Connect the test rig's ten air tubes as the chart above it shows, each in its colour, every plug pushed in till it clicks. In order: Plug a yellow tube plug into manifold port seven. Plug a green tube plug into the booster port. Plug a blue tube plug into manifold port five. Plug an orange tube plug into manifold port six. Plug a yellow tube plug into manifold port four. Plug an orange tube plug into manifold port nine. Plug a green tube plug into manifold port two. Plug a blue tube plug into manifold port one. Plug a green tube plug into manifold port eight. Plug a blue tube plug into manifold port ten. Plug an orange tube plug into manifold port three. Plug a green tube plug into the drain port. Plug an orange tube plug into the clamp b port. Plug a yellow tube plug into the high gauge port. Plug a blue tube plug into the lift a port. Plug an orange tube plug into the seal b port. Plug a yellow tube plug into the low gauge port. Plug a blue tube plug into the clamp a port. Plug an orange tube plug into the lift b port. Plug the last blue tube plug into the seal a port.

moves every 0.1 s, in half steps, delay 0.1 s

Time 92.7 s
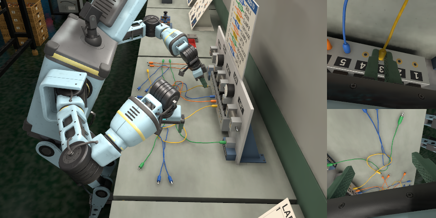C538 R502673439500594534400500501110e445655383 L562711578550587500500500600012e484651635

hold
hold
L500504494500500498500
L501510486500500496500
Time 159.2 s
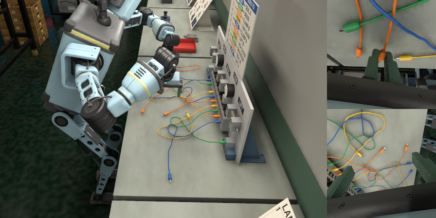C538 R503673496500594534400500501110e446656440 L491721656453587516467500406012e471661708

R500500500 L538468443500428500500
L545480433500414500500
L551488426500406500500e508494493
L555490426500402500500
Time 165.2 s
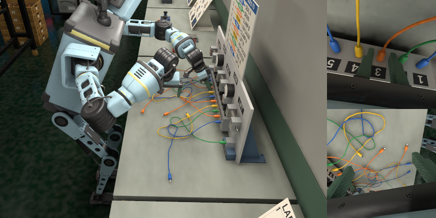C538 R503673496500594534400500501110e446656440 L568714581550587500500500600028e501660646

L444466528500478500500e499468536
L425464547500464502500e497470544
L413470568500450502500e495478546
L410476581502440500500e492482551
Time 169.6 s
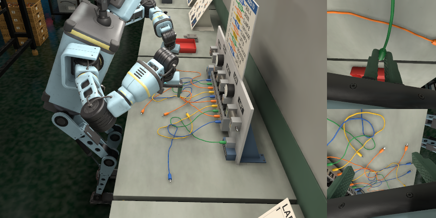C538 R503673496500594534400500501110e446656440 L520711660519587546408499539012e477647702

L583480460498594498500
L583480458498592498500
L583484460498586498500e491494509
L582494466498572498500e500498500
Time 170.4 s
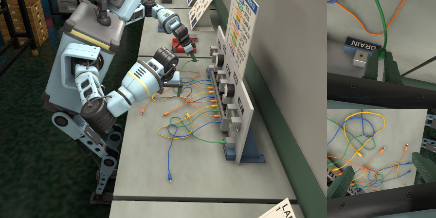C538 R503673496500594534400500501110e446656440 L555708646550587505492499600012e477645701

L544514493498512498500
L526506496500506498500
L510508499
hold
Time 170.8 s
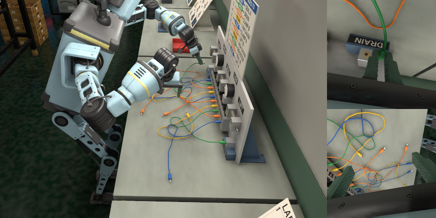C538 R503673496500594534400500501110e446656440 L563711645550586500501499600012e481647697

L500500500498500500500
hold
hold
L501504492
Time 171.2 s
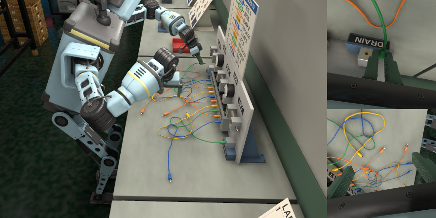C538 R503673496500594534400500501110e446656440 L563711645550586499501500600012e481647697

L501508486
L502512478
L502514474
L504514476
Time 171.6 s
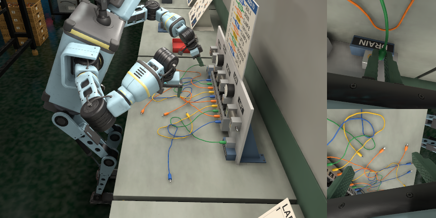C538 R503673496500594534400500501110e446656440 L564713641550586499501500600012e483648695

L505510480500500498500
L505508488
L507506491
L510502495
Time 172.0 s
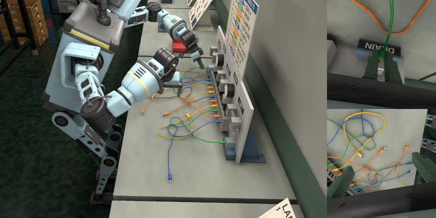C538 R503673496500594534400500501110e446656440 L565715637551586500501500600012e485650692

L510500499
L512500501
L514500501
L516498501
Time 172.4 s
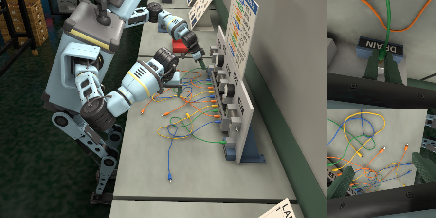C538 R503673496500594534400500501110e446656440 L567715637551586499501500600012e486650691

L518500499
L520500501
L518500501
L518500501
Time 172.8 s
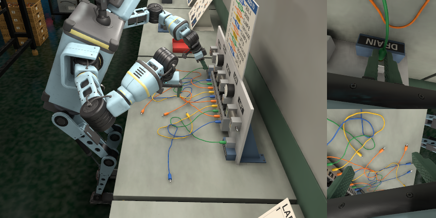C538 R503673496500594534400500501110e446656440 L570715637550587500501500600012e488651689

hold
L504498500
L494498500e496492506
L492498501
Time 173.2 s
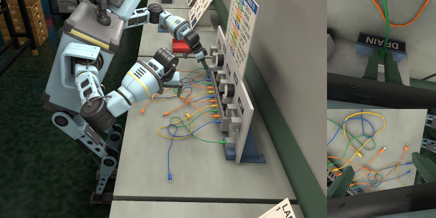C538 R503673496500594534400500501110e446656440 L571715637551586499501500600012e488651688

hold
hold
hold
L498498500500500500500
hold
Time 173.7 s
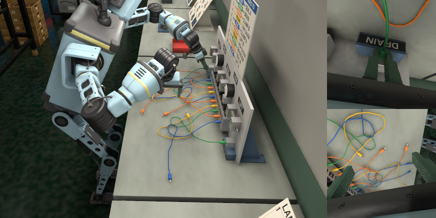C538 R503673496500594534400500501110e446656440 L571715637551586499501500600012e488650689

hold
hold
L500500500
hold
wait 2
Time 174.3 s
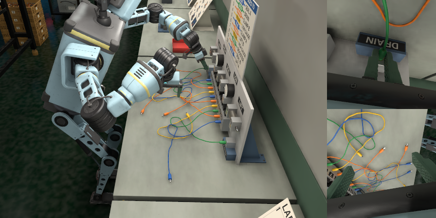C538 R503673496500594534400500501110e446656440 L570715637551586499501500600012e488650689

L500500500500500500516
hold
hold
hold
hold
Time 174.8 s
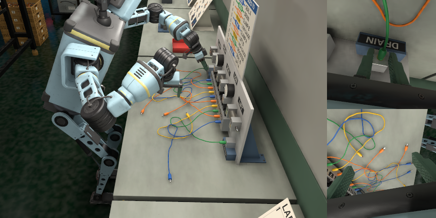C538 R503673496500594534400500501110e446656440 L571715637551586499501500600028e488650689

L490494501
L478482502500502502500
L462470501500516502500
L444464502500534500500
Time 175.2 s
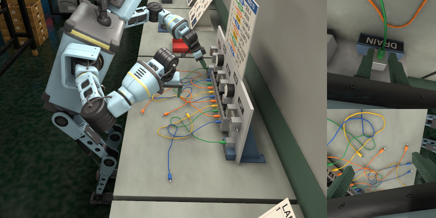C538 R503673496500594534400500501110e446656440 L567712637551586498503500600028e487649690

L432466507500554500500
L426474509500570500500e439492567
L426480509498578500500e438498561
L428486509498578500500
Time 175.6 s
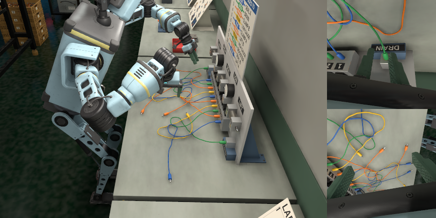C538 R503673496500594534400500501110e446656440 L552706639546586478545499589028e476647703

L432488509500576500500
L435492513500576500500
L435500515498578502500e470540524
L435506519498582502503e477558518
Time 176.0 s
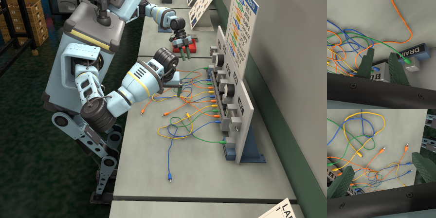C538 R503673496500594534400500501110e446656440 L537704641526586457586499550028e465650713

L434510527500590500500e487550509
L430514533500596500500
L428516535500598502500
L428516537500598502500
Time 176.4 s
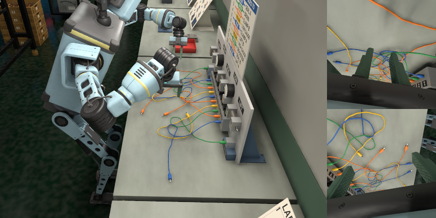C538 R503673496500594534400500501110e446656440 L522706647493587451599500485031e461659715

L431516539498598500500
L431518541500598500500e513504491
L433518543500598502500e512498493
L433518545500600502500e508500495
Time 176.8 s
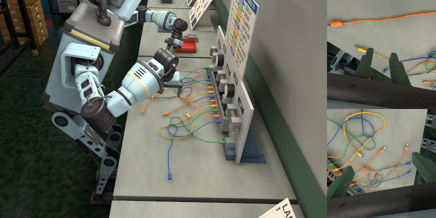C538 R503673496500594534400500501110e446656440 L507710656462587468563499422031e463661714

L435520547500600500500e502504498
L441522546500596500500e496504502
L447524544500588500500e492504505
L455522537500578500500
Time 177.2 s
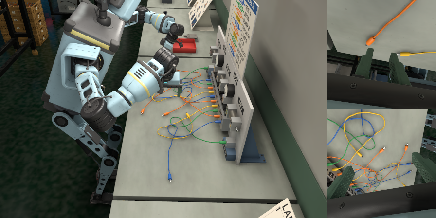C538 R503673496500594534400500501110e446656440 L494714666450587502495499400031e463661714

L470512524500556500500
L481508515500532500500
L492504507500514500500
hold
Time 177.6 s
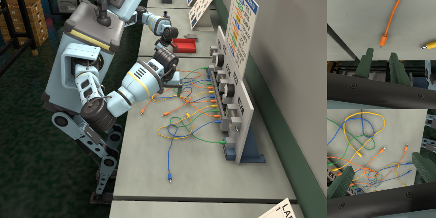C538 R503673496500594534400500501110e446656440 L488717671455587520460500409031e460662716

hold
L498508500
L494518502
L492530503
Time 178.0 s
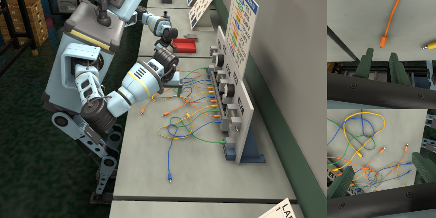C538 R503673496500594534400500501110e446656440 L487718671454587520459500409031e460663716

L492536503
L494534500
L496530500
L498522500
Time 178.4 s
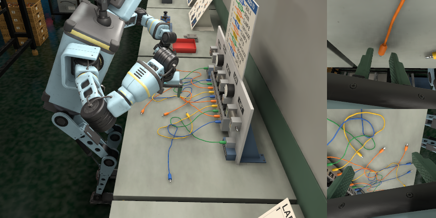C538 R503673496500594534400500501110e446656440 L486725671454587520459500409031e459665716

L500514500500502500469
hold
L500502500
hold
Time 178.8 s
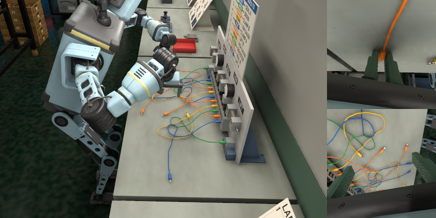C538 R503673496500594534400500501110e446656440 L486728671454587521459500409013e460667716

L500496500500498500500
L502480498500494500500
L506460494500490500500
L511446487502480500500e506476500
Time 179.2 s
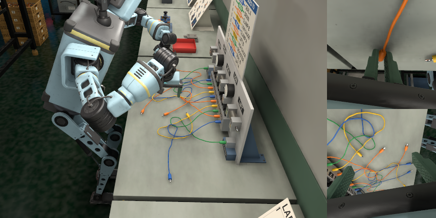C538 R503673496500594534400500501110e446656440 L486725671454587519461500408012e459666716

L519438481502466500500
L530440470500446502500
L539448461500428502500
R500500500 L549456452500416500500
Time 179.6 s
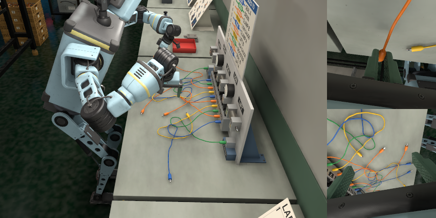C538 R503673496500594534400500501110e446656440 L491712666450587504493500400012e461662715

L554460448500408500500e508486495
L558462448500404500500e498484502
L562462447502402500500e494486504
L563462449500402500500e490486507
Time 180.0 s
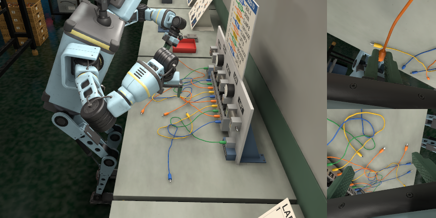C538 R503673496500594534400500501110e446656440 L503703654459587471559500419012e463659714

L565462451500402500500
L565462453500402500500
L565462455500402500500
L563464459500406500500
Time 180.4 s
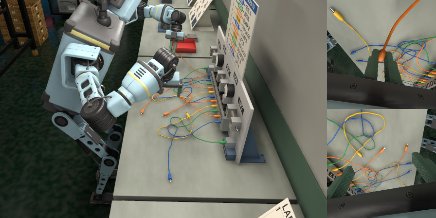C538 R503673496500594534400500501110e446656440 L517695644490587451598500480012e461656715

L561464462502410500500e510476493
L558466464502414500500e515468489
L556468468500416500500
L556470470500418500500
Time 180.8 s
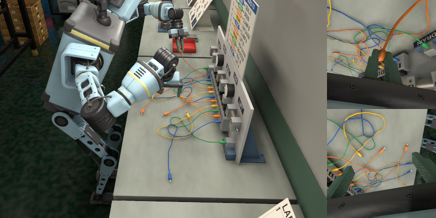C538 R503673496500594534400500501110e446656440 L531687636523587456589500546012e463651714

L556472472502418500500
L560476474502418500500
L566486475500424500500e558470442
L571496477500432500500e557472434
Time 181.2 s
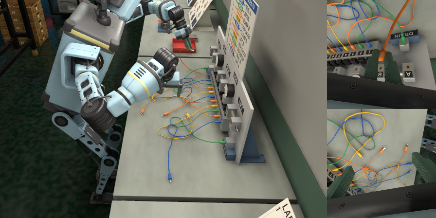C538 R503673496500594534400500501110e446656440 L544681630544587477547500588012e473645706

L573508481500444500500e555486432
L569512483500456498500e547490434
L555518488500468500500e536498447
L538510493500478500500e525504462
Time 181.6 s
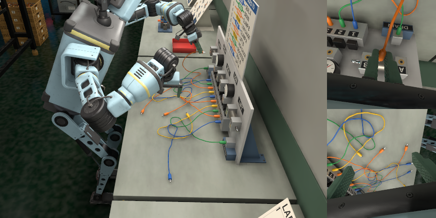C538 R503673496500594534400500501110e446656440 L559683625550587495509500600012e485641691

L520512497500488500500e513506481
L510502497500494498500
hold
hold
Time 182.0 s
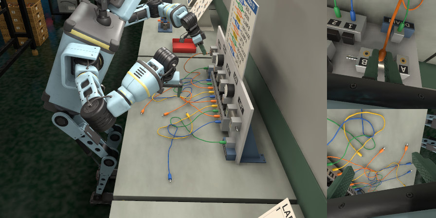C538 R503673496500594534400500501110e446656440 L563684625550586500500500600012e488641686

hold
L500502494
L501508486500500502500
L502514476
L504516472500500502500
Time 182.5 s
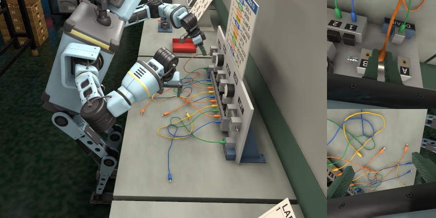C538 R503673496500594534400500501110e446656440 L563685623550587500501500600012e489642684

L504514476
L505512482500500502500
L505508488
L507504491
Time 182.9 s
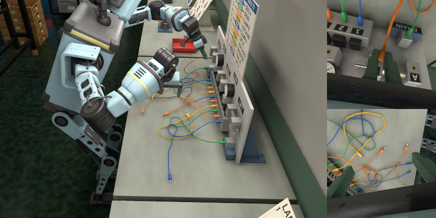C538 R503673496500594534400500501110e446656440 L564688618549587500500500600012e492643680

L510502497
L510500499
L512500499
L514500499
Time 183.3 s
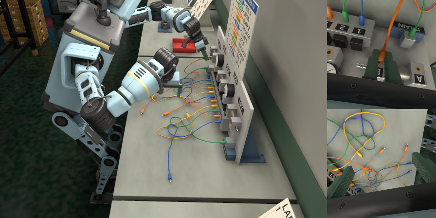C538 R503673496500594534400500501110e446656440 L566689617548588500500500600012e492644678

L516500499
L518500501
L520500501
L520500501
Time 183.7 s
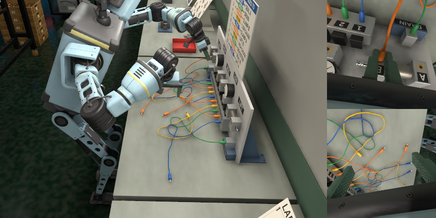C538 R503673496500594534400500501110e446656440 L568689617548588500500500600012e493644676

L520500501
hold
L506500500
L498500500
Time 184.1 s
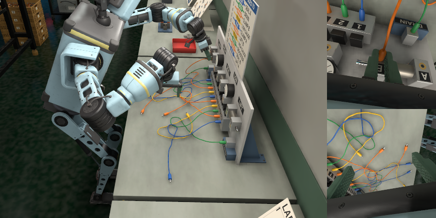C538 R503673496500594534400500501110e446656440 L570689617547588500500500600012e494644675

L496500500
hold
hold
L496500500500502500516
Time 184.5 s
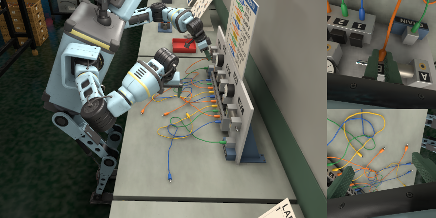C538 R503673496500594534400500501110e446656440 L570689617549587500500500600012e494645676

hold
L498500500
hold
R502502502500500500495 L500498500
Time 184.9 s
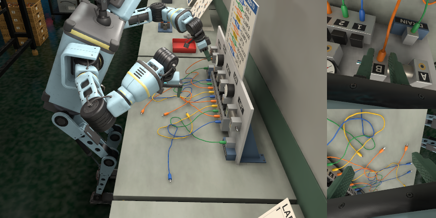C538 R503673496500594534400500501110e446656440 L569689617549587499501500600028e493645677

R509510509502498500500 L490490501
R519524519504496500484 L474478504500504502510e489480517
R536544533506492500500 L451468512500516504500
R552560550508488499480 L429462521500530504526
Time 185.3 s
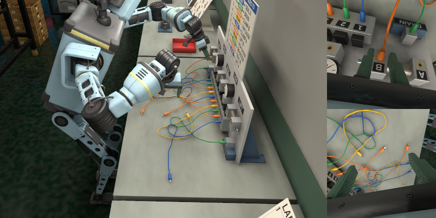C538 R505676498499593536400500499091e448657441 L567687617548588499502500600031e492643678

R563574562510484501500 L408466535500548506500
R567582565510484501477 L395470546501560508521
R569584567510484499500 L394476556503568510500e426504593
R569582565510484499481 L398480563505572510514e422508586
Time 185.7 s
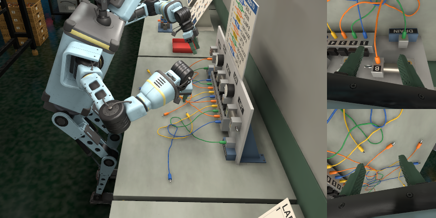C538 R518691510494591542401499488056e461665447 L548679624542589485535500594071e482641695

R565576562510484501500 L405482575505574508500e417516580
R556568556508486501493 L410484585504576506512e417520570
R541550541506490500500 L412486592504578504500e416520560
R526532524504494500500 L414488592504576504509e421518550
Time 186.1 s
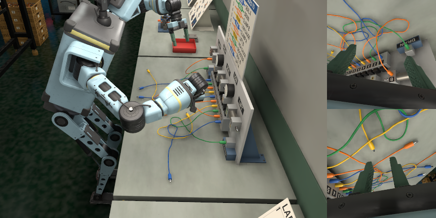C538 R532708523488587547403499476031e474674460 L527675640525592470579499562097e464644713

R513512509 L420486586504572504500
L429488579504564504504
L448492560504548502500
R500500500 L467496538502530502500
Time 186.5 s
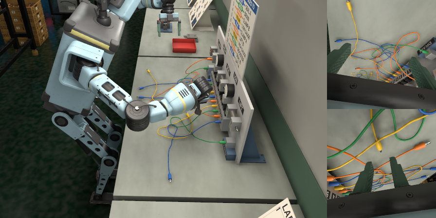C538 R536712527486587548404500473031e477676464 L509673659505594465599499513110e449648721

L485498517500514502500
L496500504
L500500502
L500500502502500500500
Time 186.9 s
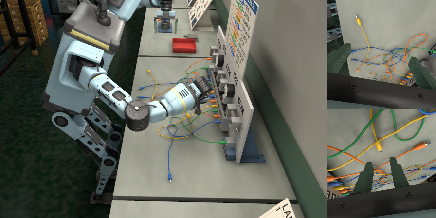C538 R536712527486587548404500474031e477676463 L505672664500594465600500499110e445649723

hold
R500502500
R500508504
R499516510500498500493
